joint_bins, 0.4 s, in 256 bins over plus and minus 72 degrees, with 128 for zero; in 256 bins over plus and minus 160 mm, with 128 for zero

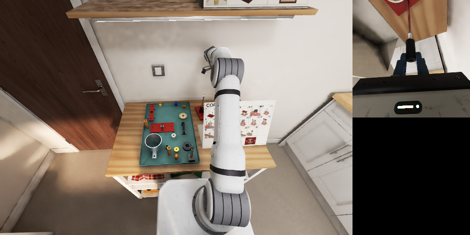R joints 7 53 58 -34 79 -69, 719 -201 1111, -17 -53 -83, 95 -31 0, 20. Torso joints 610. Base. Head -2 50. Camera 1 148 1637, 65 -2 -76, -4 -100 0

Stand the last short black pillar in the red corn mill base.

128 129 128 128 127 129 1 128 128 128 128 128 128
